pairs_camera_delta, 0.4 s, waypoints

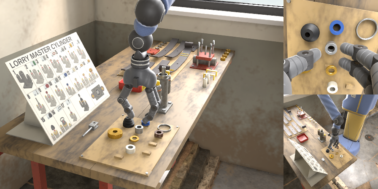R -8 68 1208, -2 90 43, 95 14 -27, 33, tips 0 -29 177, 15 26 178, -15 26 178. Base. Camera 629, 2 -91 -41

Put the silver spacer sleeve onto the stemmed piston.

position x=-8 y=+13 z=-13 rotation rx=-0.1 ry=-0.5 rz=-0.3 grip=-1 thumb thumb_x=+0 thumb_y=+1 thumb_z=+0 index index_x=+0 index_y=+1 index_z=+0 middle middle_x=+0 middle_y=+1 middle_z=+0 | base forward=+0 left=+0 turn_left=+0.0
